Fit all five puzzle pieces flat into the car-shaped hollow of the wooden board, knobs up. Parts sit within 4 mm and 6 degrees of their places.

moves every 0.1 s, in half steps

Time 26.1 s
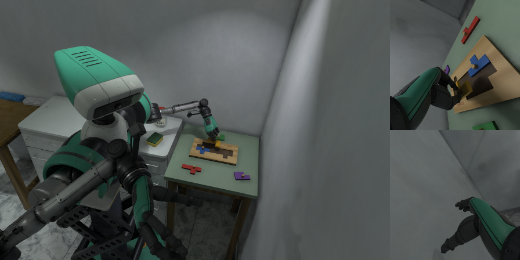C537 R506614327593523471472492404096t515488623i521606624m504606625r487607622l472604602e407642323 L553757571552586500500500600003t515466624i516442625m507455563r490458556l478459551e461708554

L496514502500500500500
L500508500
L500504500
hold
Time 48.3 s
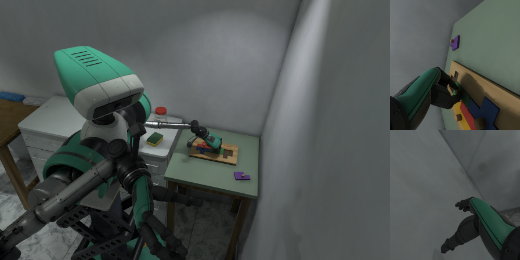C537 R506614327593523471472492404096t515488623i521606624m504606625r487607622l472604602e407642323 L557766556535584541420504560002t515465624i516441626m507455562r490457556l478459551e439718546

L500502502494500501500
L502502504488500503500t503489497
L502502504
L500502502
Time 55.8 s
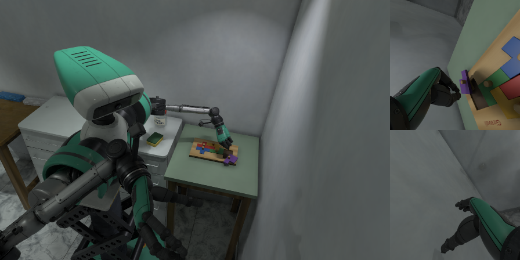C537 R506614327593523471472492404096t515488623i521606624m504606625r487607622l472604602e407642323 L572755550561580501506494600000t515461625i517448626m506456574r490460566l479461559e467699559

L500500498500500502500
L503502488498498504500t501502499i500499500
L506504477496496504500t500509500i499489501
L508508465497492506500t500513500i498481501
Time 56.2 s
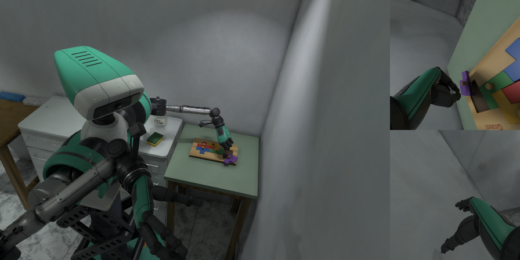C537 R506614327593523471472492404096t515488623i521606624m504606625r487607622l472604602e407642323 L572755547559581501505495600000t515463624i517446626m506456574r490460566l479461559e468700558

L509512459495490509500i499486499
L508524467495490509500i499492499
L506534477495492509500
L503532490497494506500
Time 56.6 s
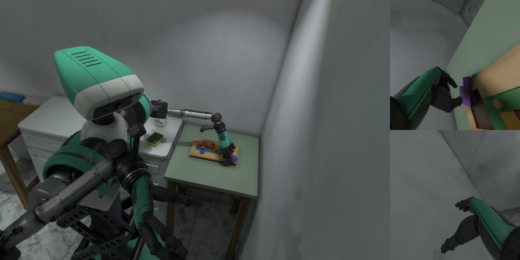C537 R506614327593523471472492404096t515488623i521606624m504606625r487607622l472604602e407642323 L574760541553585502498499600014t515474624i515432625m506456574r490460566l479461559e470702555

L502522498498496504500
L500512500
L500506500498498500500
hold
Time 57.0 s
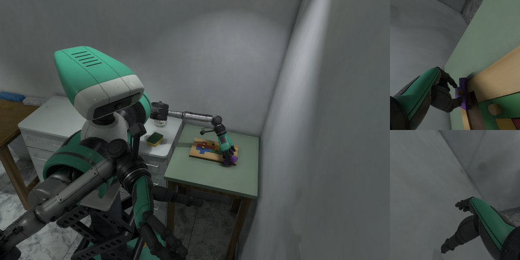C537 R506614327593523471472492404096t515488623i521606624m504606625r487607622l472604602e407642323 L574764540552586502496500600015t515474624i515432625m506456574r490460566l479461559e471704554

L500500500500500500500
hold
hold
L498500502t500496500i500503500
L498500504t500494500i500504500
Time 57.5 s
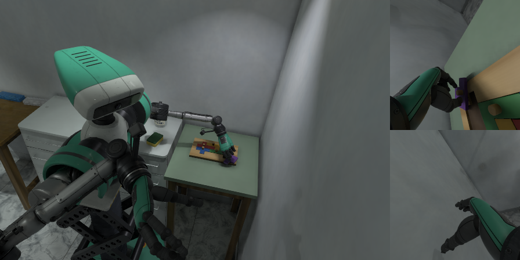C537 R506614327593523471472492404096t515488623i521606624m504606625r487607622l472604602e407642323 L574764540552586502496500600014t515473624i515433625m506456574r490460566l479461559e471704554

Li500505500
Lt500496500i500505500
Lt500496500i500505500
Lt500496500i501505500
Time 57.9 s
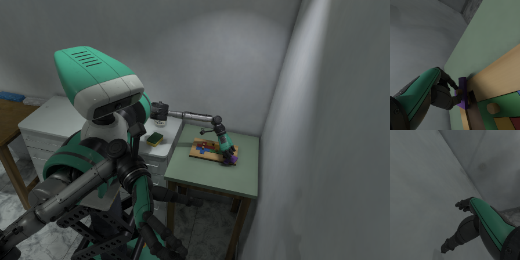C537 R506614327593523471472492404096t515488623i521606624m504606625r487607622l472604602e407642323 L574764541552586502496500600005t515467624i515439625m506456574r490460566l479461559e471704554

Lt500496500i501505500
L500496500t500499499i500502499
L498482502500498500500t500494498i500506498m500500499r500500499l500500499
L497468508500494500500t501490496i502509496m500500497r500500497l500500497
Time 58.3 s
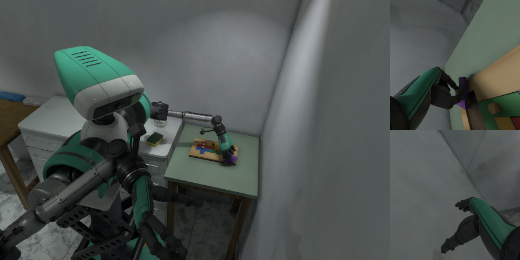C537 R506614327593523471472492404096t515488623i521606624m504606625r487607622l472604602e407642323 L574763541552586502496500600003t515466624i516441625m506456574r490460566l479461559e471703555

L493468523502476496500t501488496i502510496l501500497
L488478536503458490500i502510497m500500497r500500497e440478537
L486488538503456488500m500500497r500500497l501499498e439478533
L490496533503462490500t501490497m500500497l501499498e454482523
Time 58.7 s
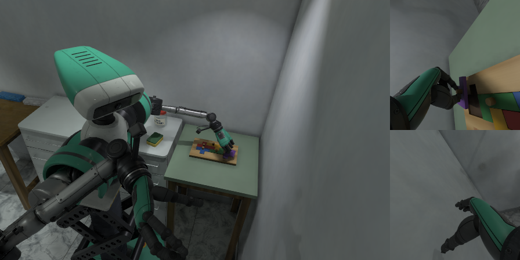C537 R506613327593523471472492404096t515488623i521606624m504606625r487607622l472604602e407642323 L572758548554583516472499596001t515465624i516441625m506456570r490460562l479461556e461699561

L493502527501472492500m500500497r500500497l500500498e469490513
L494504521502482496500i501511496m500500497r500499497l500500498
L497506512502492498500
L499508508m500500497r500499497l500499498
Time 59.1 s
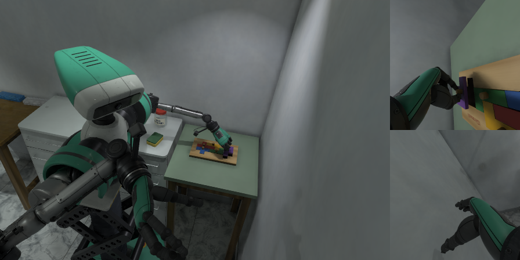C537 R506614327593523471472492404096t515488623i521606624m504606625r487607622l472604602e407642323 L571758552554580525458500591002t515465624i516441625m506456567r490459559l479460553e456697563

hold
L498504500
Lm500499498r500499499l500499499
hold
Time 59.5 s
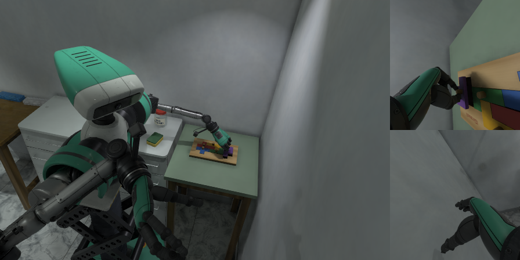C537 R506614327593523471472492404096t515488623i521606624m504606625r487607622l472604602e407642323 L571760553554580525458500591002t515465624i516441625m506455564r490459557l478459552e456698563

hold
L498506502502504484500
L496512504503506470500
L492516503503504475500
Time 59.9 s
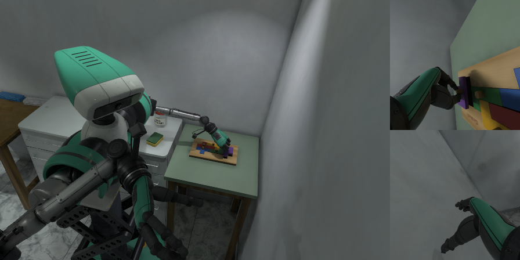C537 R507614327593523471472492404096t515488623i521606624m504606625r487607622l472604602e407642323 L571761553563574524461503592002t515465624i516441625m507455563r490458556l478458551e453703560

L496510502
L500508500
L502510500
L500508500
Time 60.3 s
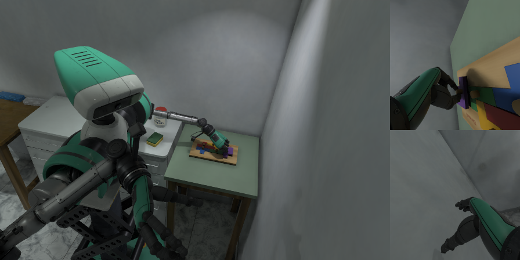C537 R506614327593523471472492404096t515488623i521606624m504606625r487607622l472604602e407642323 L570763553566571525461504592002t515465624i516441625m507455563r490458556l478458551e451706558

L500506500
L498504500
L498504500
hold
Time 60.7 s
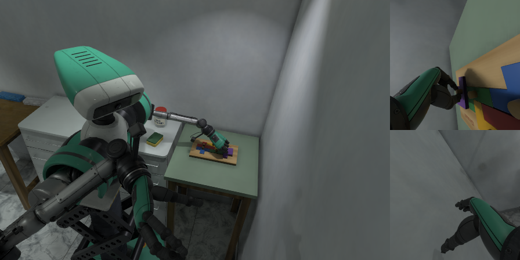C537 R506614327593523471472492404096t515488623i521606624m504606625r487607622l472604602e407642323 L570764553566571525461504592002t515465624i516441625m507455563r490458556l478458551e451706558

L498502498
L498504498
L498504498
L500502498498500502500
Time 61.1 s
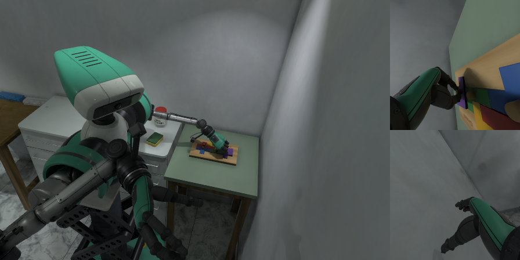C537 R506614327593523471472492404096t515488623i521606624m504606625r487607622l472604602e407642323 L570765553566571525461504592002t515465624i516441625m507455563r490458556l478458551e451707557

L500502500497500506500
L504506502493500513500
L506508503492500517500
L504506502
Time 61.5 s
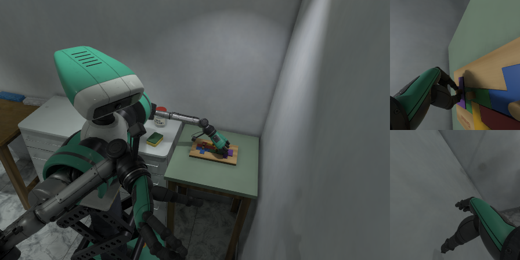C537 R506614327593523471472492404096t515488623i521606624m504606625r487607622l472604602e407642323 L571766553560577522461505592002t515465624i516441625m507455563r490458556l478458551e455705558

L500504500498500504500
L498504500
hold
hold
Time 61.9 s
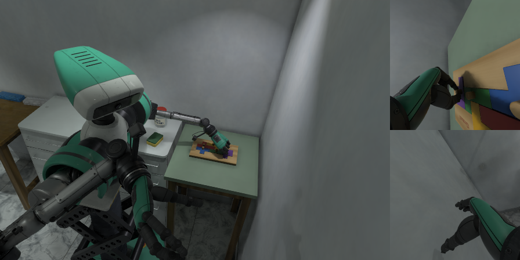C537 R506614327593523471472492404096t515488623i521606624m504606625r487607622l472604602e407642323 L571766553559578521461505592002t515465624i516441625m507455563r490458556l478458551e456705558

hold
L500502500t502495499i501505499
Lt501500500i500500501
L498500500t500501500i500499500
L500498500t500502500i500499500
L500494500t500502500i500498499
L500486500t500503500i500497500
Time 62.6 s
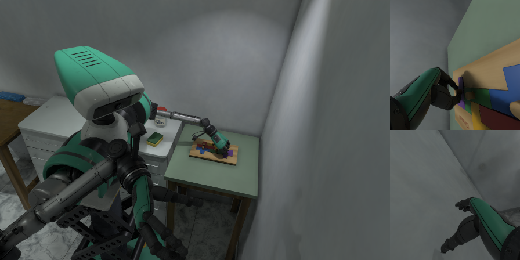C537 R506614327593523471472492404096t515488623i521606624m504606625r487607622l472604602e407642323 L571766553559578521461504592006t515468624i516439626m507455563r490458556l478458551e456705558

L500464500t500506500i499494500m500502503r500502502l500501501
L496440498m500501503r500502506l501502505
L475418493i499496500m500501507r500501506l500501504
L454406481i500498500r500500504l500501503
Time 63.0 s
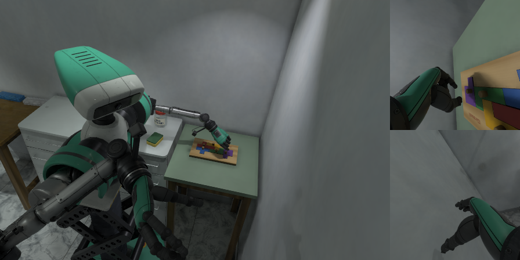C537 R507614327593523471472492404096t515488623i521606624m504606625r487607622l472604602e407642323 L569755553559578522461504592013t514473624i515433626m507456567r490460561l478460555e452699563

L432414467m500500503r500500502l500500502
L419432463m500500502r500500502
L428454470m500500502r500500502l501500502
L452468481r500500502
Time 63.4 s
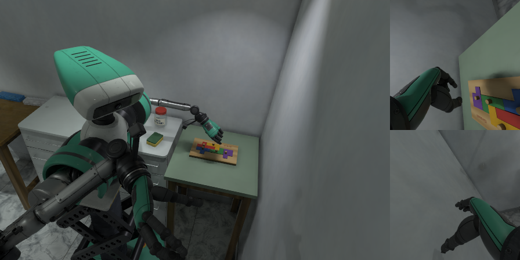C537 R506614327593523471472492404096t515488623i521606624m504606625r487607622l472604602e407642323 L554740546559578521461504592014t514473624i515432626m507457571r490460564l478460557e436693566

L475482491m500500502r500500502l500500502e474494499
L487494495m500500502
L496498498l500500501
Lm499500502
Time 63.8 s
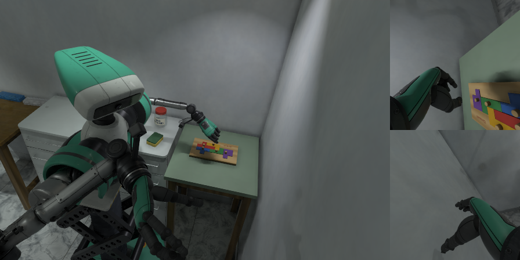C537 R507614327593523471472492404096t515488623i521606624m504606625r487607622l472604602e407642323 L550738545559578521461504592014t514473624i515432626m507457573r490460566l478460559e432692566

hold
hold
hold
L500500500t501501500
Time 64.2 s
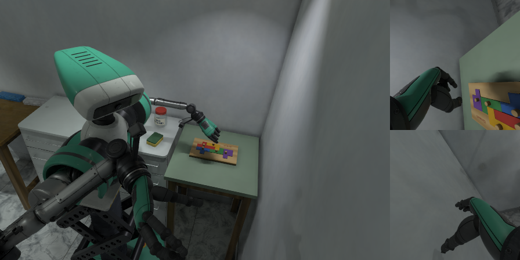C537 R506614327593523471472492404096t515488623i521606624m504606625r487607622l472604602e407642323 L550738545559578521461504592014t514473624i515432626m506457574r490460566l478460559e432692565

hold
hold
hold
hold
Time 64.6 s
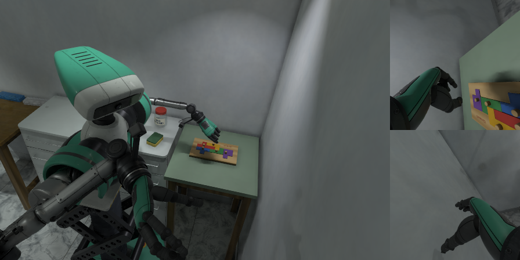C537 R506614327593523471472492404096t515488623i521606624m504606625r487607622l472604602e407642323 L550738545559578521461504592015t515474624i515432626m506457574r490460566l478460559e432692565

done
